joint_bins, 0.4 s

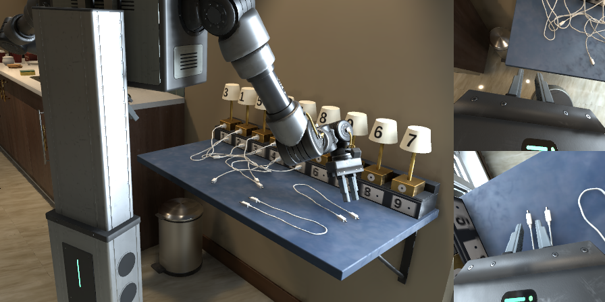R joints 18 25 -16 70 32 -103 95, 451 -514 60, -26 -38 -89, -84 55 1, 25. L joints 31 73 -66 130 -29 -41 89, 411 333 199, 53 -22 -82, -39 -92 0, 25. Torso joints 922. Base. Camera -753 -725 604, 83 45 -33, 49 -87 3

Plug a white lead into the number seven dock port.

129 127 129 125 128 129 128 60 128 128 128 127 128 129 128 58 128 128 128 128
